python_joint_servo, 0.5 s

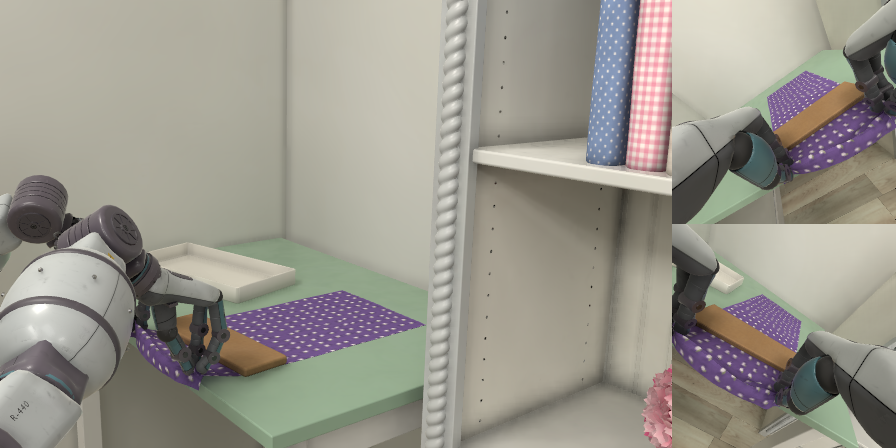R joints 48 29 -48 113 7 -81 52, 685 -61 36, 13 -1 -99, 99 1 13, 0, tips 21 45 154, 31 62 155, 6 60 154. L joints 36 26 -29 117 6 -80 37, 674 138 42, 13 0 -99, -99 -1 -13, 0, tips 21 -45 154, 30 -63 155, 6 -59 154. Torso joints 507. Base. Camera 199 -1044 496, 59 78 -22, 80 -60 2
right.servo_j([0.841, 0.508, -0.832, 1.969, 0.117, -1.406, 0.905])
right.gripper.move(0.000)
right.move_thumb(0.021, 0.045, 0.154)
right.move_index(0.031, 0.062, 0.155)
right.move_middle(0.006, 0.060, 0.154)
left.servo_j([0.627, 0.461, -0.507, 2.035, 0.112, -1.395, 0.650])
left.gripper.move(0.000)
left.move_thumb(0.021, -0.045, 0.154)
left.move_index(0.030, -0.063, 0.155)
left.move_middle(0.006, -0.059, 0.154)
torso.move(0.507)
base.move(0.000, 0.000, 0.000)

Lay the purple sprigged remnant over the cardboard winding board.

right.servo_j([1.002, 0.460, -0.801, 1.796, 0.382, -1.464, 0.748])
right.move_thumb(0.023, 0.061, 0.149)
right.move_index(0.030, 0.052, 0.151)
right.move_middle(0.006, 0.058, 0.153)
left.servo_j([0.796, 0.379, -0.484, 1.877, 0.216, -1.583, 0.619])
left.move_thumb(0.023, -0.063, 0.149)
left.move_index(0.029, -0.052, 0.151)
left.move_middle(0.006, -0.057, 0.153)
